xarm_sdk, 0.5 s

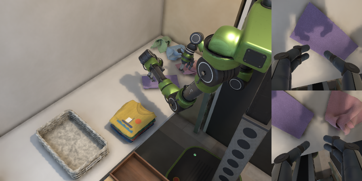R 407 -219 950, 4 -18 -98, -15 -97 18, 32, tips 0 -25 146, 12 24 147, -12 24 147. L 531 -66 911, 3 -13 -99, -28 -95 12, 34, tips 0 26 146, 12 -25 147, -12 -26 147. Base. Camera -140 978 2050, 44 -54 -72, -77 -64 1
right.set_servo_cartesian([406.6, -219.1, 950.1, 169.8, -3.6, -8.2])
right.set_gripper_position(218)
right.move_thumb(0.0, -25.4, 145.6)
right.move_index(11.5, 24.1, 146.6)
right.move_middle(-11.5, 23.9, 147.0)
left.set_servo_cartesian([531.4, -66.2, 910.9, 173.2, -3.6, -15.9])
left.set_gripper_position(229)
left.move_thumb(0.0, 25.9, 145.8)
left.move_index(11.5, -24.9, 146.5)
left.move_middle(-11.5, -25.6, 146.8)
base.move(0.0, 0.0, 0.0)

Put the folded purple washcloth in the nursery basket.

right.set_servo_cartesian([400.5, -256.8, 958.5, 176.7, -1.8, -24.7])
right.set_gripper_position(215)
right.move_thumb(0.0, -25.5, 145.6)
right.move_index(11.5, 23.9, 146.6)
right.move_middle(-11.5, 24.0, 146.9)
left.set_servo_cartesian([526.9, -94.9, 911.5, 178.3, -1.5, -35.7])
left.set_gripper_position(236)
left.move_thumb(0.0, 26.9, 145.8)
left.move_index(11.5, -25.9, 146.5)
left.move_middle(-11.5, -24.8, 146.7)
base.move(0.0, -0.1, 0.0)
